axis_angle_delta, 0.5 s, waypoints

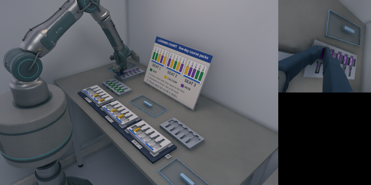R 666 97 28, 33 46 -82, 94 -14 31, 10. Base. Camera -257 -972 718, 61 60 -52, 69 -72 -1

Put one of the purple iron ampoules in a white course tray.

position: -3.5 -1.4 3.8; rotation: 0.00 0.07 1.00 9.8; gripper: 0.7
base: 0.0 0.0 0.0
